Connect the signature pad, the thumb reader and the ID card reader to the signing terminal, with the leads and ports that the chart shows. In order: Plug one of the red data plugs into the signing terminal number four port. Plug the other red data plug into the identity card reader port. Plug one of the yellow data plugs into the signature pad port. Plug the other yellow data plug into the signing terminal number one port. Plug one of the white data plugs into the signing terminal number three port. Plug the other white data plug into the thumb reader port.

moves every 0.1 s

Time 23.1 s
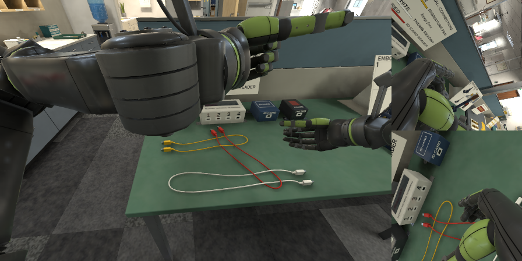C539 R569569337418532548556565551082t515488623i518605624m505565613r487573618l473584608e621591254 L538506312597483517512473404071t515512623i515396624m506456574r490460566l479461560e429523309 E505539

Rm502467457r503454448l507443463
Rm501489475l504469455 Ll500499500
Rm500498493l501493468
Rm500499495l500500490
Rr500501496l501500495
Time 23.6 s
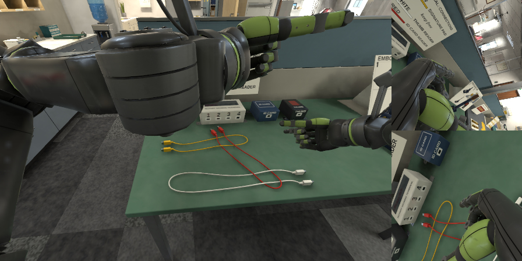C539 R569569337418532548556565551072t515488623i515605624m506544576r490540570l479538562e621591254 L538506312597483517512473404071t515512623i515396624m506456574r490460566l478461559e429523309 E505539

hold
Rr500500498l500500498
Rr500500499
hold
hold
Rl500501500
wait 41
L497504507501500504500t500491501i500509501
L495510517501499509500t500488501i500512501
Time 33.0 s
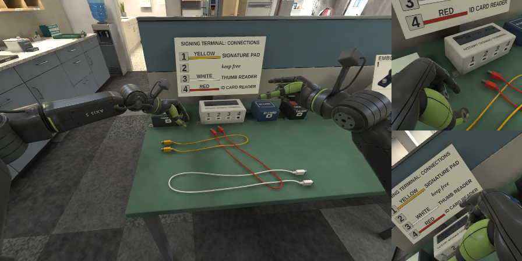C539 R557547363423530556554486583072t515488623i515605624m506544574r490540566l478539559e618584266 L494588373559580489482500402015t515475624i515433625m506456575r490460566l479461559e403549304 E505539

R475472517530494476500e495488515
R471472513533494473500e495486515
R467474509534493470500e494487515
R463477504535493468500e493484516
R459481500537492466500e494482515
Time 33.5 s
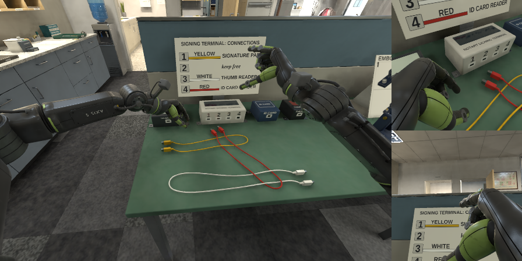C539 R540534369433533567516419556072t515488623i515605624m506544574r490540566l478539559e616576275 L494588373560580489482500402015t515475624i515433625m506456575r490460566l479461559e403549304 E505539

R456487495538491464500e493481515
R455494490540490463500e493480514
R455503486541489461500
R456514483541487459500
R460524481541485458500 L500498499
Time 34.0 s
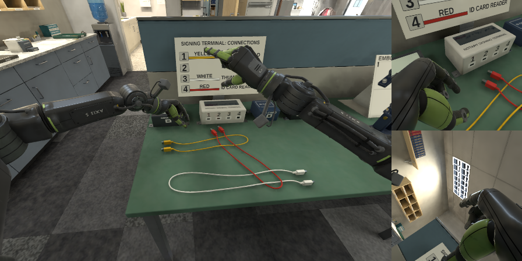C539 R516535364441525577443419483072t515488623i515605624m506544574r490540566l478539559e612564282 L494588373560580489482500402015t515475624i515433625m506456575r490460566l479461559e403549304 E505539

R462533476543482457500
R462536470543480458500
R464536466541480461500
R468536466539479464500
R475538469538479465500e485483511
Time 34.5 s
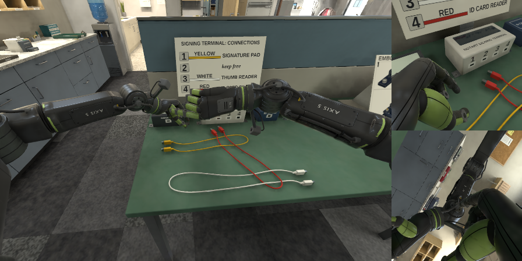C539 R496555348428515568433512427072t515488623i515605624m506544574r490540566l478539559e606552288 L494588373560580489482500402015t515475624i515433625m506456575r490460566l479461559e403549304 E505539

R484539475536479466500e485485510
R491538481535478466500e485484509
R498537486534478467500e485483508
R504535492533479467500e486485507
R510530498531479467500e486484506
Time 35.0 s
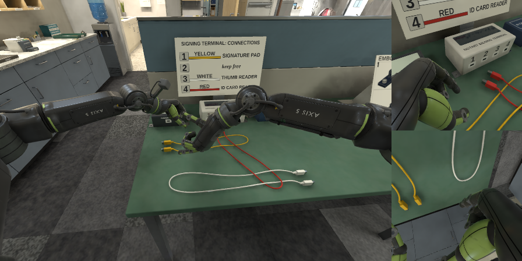C539 R494577339417526549495584446072t515488623i515605624m506544574r490540566l478539559e599544293 L494588373560580489482500402015t515475624i515433625m506456575r490460566l479461559e403549304 E505539

R513525503529480468500e484483506
R516520507528482469500e487484504
R518513511527484469500e486485504
R518507513525485470500e486487504
R517502514523486472500e487487503
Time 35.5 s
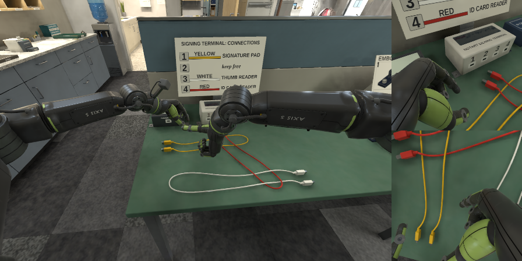C539 R503587345425552541557582500072t515488623i515605624m506544574r490540566l478539559e592536295 L494588373560580489482500402015t515475624i515433625m506456575r490460566l479461559e403549304 E505539

R517498515521488474500e488487502
R517494516520490475500e489487501
R519491517518491475500e489489501
R522488517516494475500e490488500
R525486518515496475500e491488499
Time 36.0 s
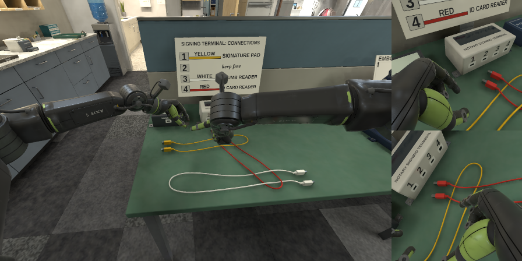C539 R515584355447568551585540534072t515488623i515605624m506544574r490540566l478539559e587529295 L494588373560580489482500402015t515475624i515433625m506456575r490460566l479461559e403549304 E505539

R526484517514498477500e492489499
R524483515512500479500e493490499
R520483512510500482500e494492499
R517486509508500485500
R513488506506501489500
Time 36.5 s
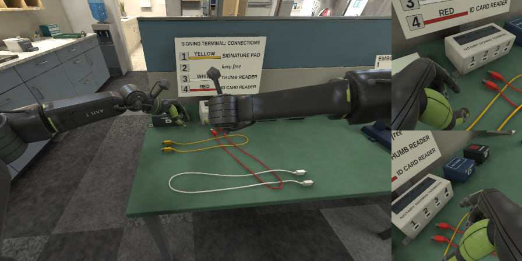C539 R527576363472572563592501540072t515488623i515605624m506544574r490540566l478539559e584523294 L494588373560580489482500402015t515475624i515433625m506456575r490460566l479461559e403549304 E505539

R509491503504501493500
R505495501502501496500
hold
hold
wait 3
R501499498
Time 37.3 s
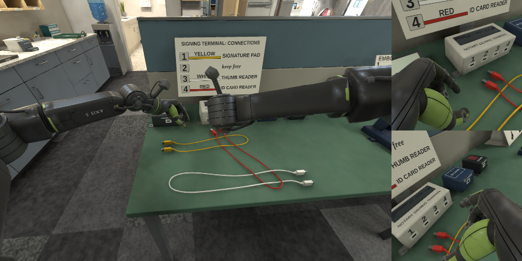C539 R529574364476572565592496538072t515488623i515605624m506544574r490540566l478539559e583522294 L494588373560580489482500402015t515475624i515433625m506456575r490460566l479461559e403549304 E505539

hold
R502499499
hold
hold
hold
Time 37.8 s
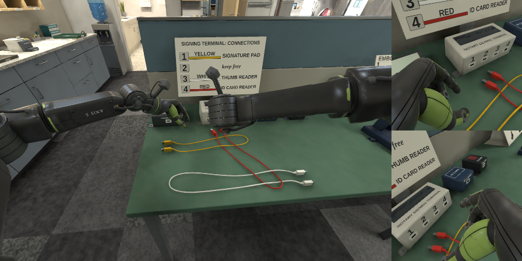C539 R529574363476572565592496538072t515488623i515605624m506544574r490540566l478539559e583522294 L494588373560580489482500402015t515475624i515433625m506456575r490460566l479461559e403549304 E505539

R500513499t500508502i500486502
R500528499t500512502i500483502
R500534499501499500500t500512501i500485501
R501531499t500510500i500489500
R501518498t500509500i500489500
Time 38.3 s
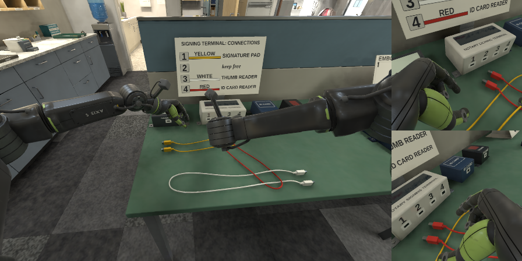C540 R529589363476572565592496539046t515503625i515584626m506544574r490540566l478539559e582529297 L494588373560580489482500402015t515475624i515433625m506456575r490460566l479461559e403549304 E505539

R501505498t500510500i500489500
Rt500510500i500489500
R501499499t500509500
Rt500509500i500494500
Rt500509500i500495500
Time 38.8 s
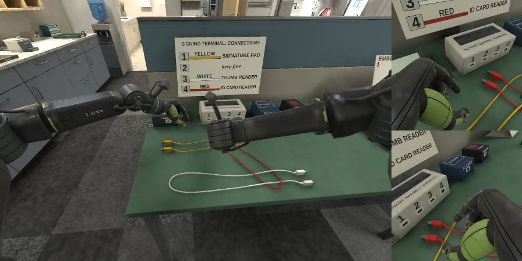C539 R529589363476571566592495539025t515518625i515571626m506544574r490540566l478539559e582530297 L494588373560580489482500402015t515475624i515433625m506456575r490460566l479461559e403549304 E505539

R501499500t500506500i500498500
Rt500503499i500493499m500500499r500500499l501500499
Rt500504500i500499500m500500501l501500500
Rt500504499i500496499m500500499
Rt500503500i500502500m500500501
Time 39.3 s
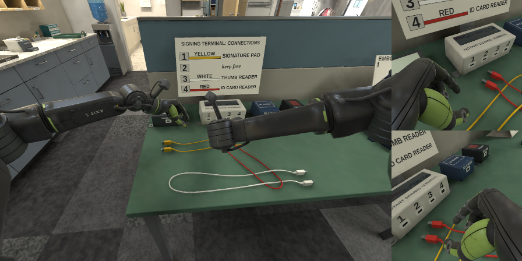C539 R529589364476572566592496539015t515525624i515566625m506544574r490540566l479539559e582530297 L494588373560580489482500402015t515475624i515433625m506456575r490460566l479461559e403549304 E505539

hold
R500503502
R499510508500498500500
R497515512500497500500
R497516513500497500500
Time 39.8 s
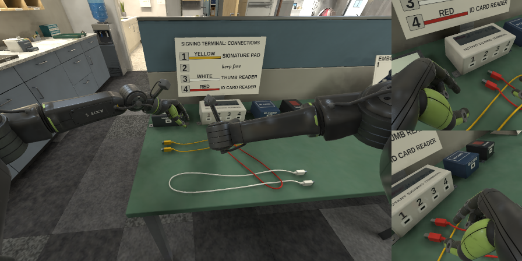C539 R528594368474572565591496542015t515526624i515568625m506544575r490540566l479539559e581533299 L494588373560580489482500402015t515475624i515433625m506456575r490460566l479461559e403549304 E505539

R497516512500497500500
R497516512500497500500
R497516512500498500500
R498515512500498500500
R498513511500498500500
